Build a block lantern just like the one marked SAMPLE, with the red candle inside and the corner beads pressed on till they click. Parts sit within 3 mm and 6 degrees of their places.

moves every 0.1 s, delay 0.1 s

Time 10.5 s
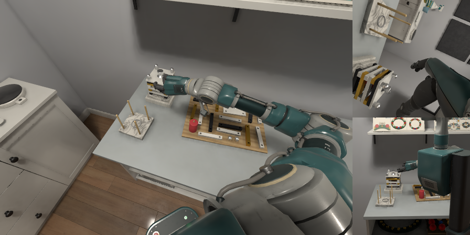C554 R494605376481540590403505477096t515488623i524605624m506606625r490540566l478540560e595586298 E474554

R557535508467520496500e505508487
R555530499469517497500e504507487
R550525491470514498500e504507487
R545520486472512499500e504506489
R539515482474510501500e504505489
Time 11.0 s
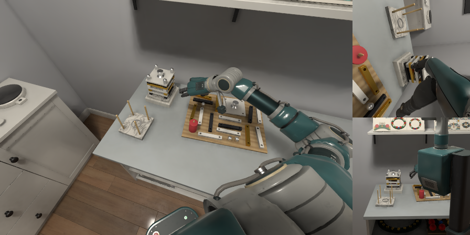C554 R522623376505583556400504504096t515488623i524605624m506606625r490540566l478540560e597590291 E474554

R534510480476508502500e504504490
R530506479478506502500e503503491
R526503479481505502500e503503492
R522501480484503503500e503502492
R518499481486502503500e502502493
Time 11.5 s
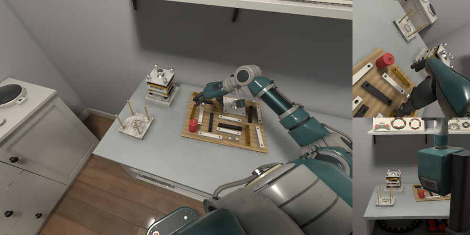C554 R538628365505598519401503514096t515488623i524605624m506606625r490540566l478540560e599592286 E474554

R515498484488502503500e501501495
R512497487490502503500e501501496
R509497490493501502500e502500497
R506497492495500501500e501500499
R503498495
